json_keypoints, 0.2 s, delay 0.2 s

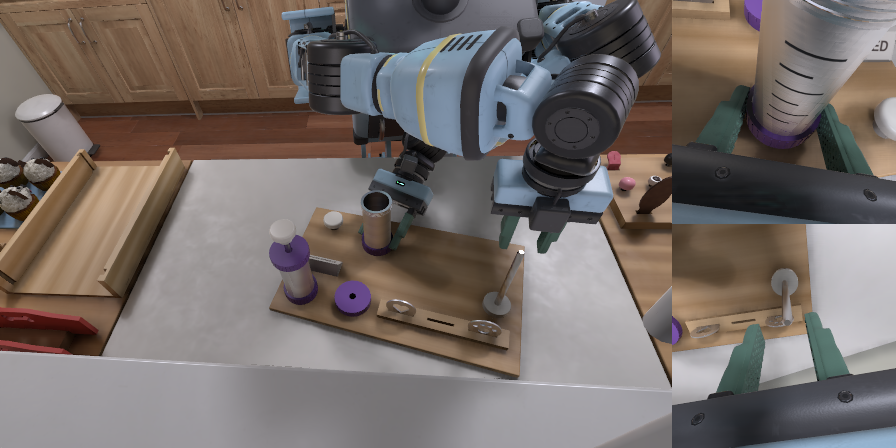R 587 31 196, -2 3 -100, 27 96 2, 36. L 431 -145 27, 69 -52 -50, -61 -80 -1, 58. Base. Camera 889 -190 628, -64 -5 -77, 4 99 -9
{"right": {"points": [589.5, 28.1, 315.5, 579.2, 4.2, 195.0, 594.5, 58.3, 196.1]}, "left": {"points": [347.9, -83.0, 87.2, 407.3, -176.4, 26.6, 454.4, -114.4, 27.3]}, "base": [0.0, 0.0, 0.000]}

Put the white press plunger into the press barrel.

{"right": {"points": [590.5, 28.6, 311.5, 580.9, 4.8, 190.9, 596.1, 58.9, 192.1]}, "left": {"points": [347.7, -83.6, 87.3, 411.3, -171.3, 26.7, 449.9, -120.5, 27.4]}}
